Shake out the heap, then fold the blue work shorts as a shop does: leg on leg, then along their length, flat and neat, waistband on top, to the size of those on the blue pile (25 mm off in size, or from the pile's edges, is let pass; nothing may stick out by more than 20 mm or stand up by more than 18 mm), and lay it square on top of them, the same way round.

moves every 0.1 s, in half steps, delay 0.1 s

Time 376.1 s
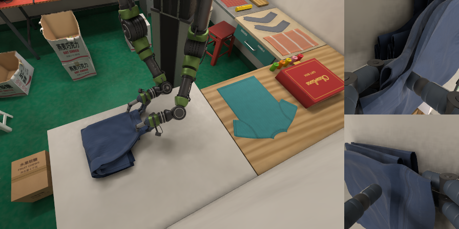C560 R452705368435561455556579526047t500467646i512532647m488532647e458625446 L466702338428567482438426472000t500507642i512492644m488491644e536631423

R480490495t500496500i500503500m500503500
R486490496t500498500
hold
R496496500
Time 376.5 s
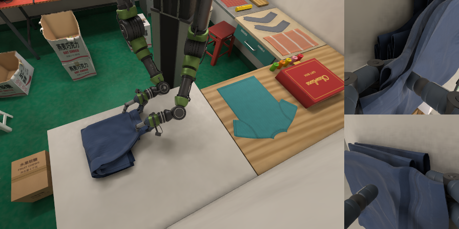C560 R448704367435561455556579526054t500464646i512535647m488535647e455626447 L466702338428567482438426472000t500507642i512492644m488491644e536631423

hold
hold
hold
R503494499498500503500
R504490498496500507500
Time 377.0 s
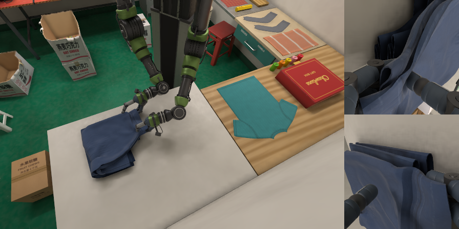C560 R448704367435561455556579525055t500464646i512535647m488535647e455626447 L466702338428567482438426472000t500507642i512492644m488491644e536631423

R507484497494500513500t500505499i500497499m500496499
R504482500493500515500t500503500i500497500m500496500
R506480501493500515500t500506499i500496500m500495499
R507480504494500513500t500514497i500489498m500489498
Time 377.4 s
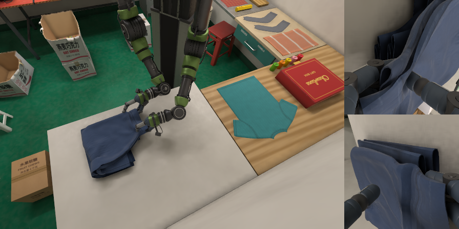C560 R449701366430554453550584523048t500467645i512533646m488532646e458625444 L466702338428567482438426472000t500507642i512492644m488491644e536631423

R507482504497500510500t500504500i500496500m500496500
R509486505496500507500t500503501i500496501m500496501
R506492506t500499501i500500501m500500501
R506494506t500507498i500494499m500494499
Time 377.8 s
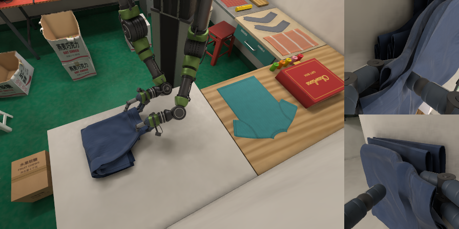C560 R450699366428550452546586521037t500474645i512528647m488527647e460624443 L466702338428567482438426472000t500507642i512492644m488491644e536631423

R504498505500500500500t500502500i500497500m500497500
R504500505502500497500t500503501i500496500m500496500
R504502505504500493500t500501502i500497501m500496501
R502504504503500490500t500503501i500496500m500496500
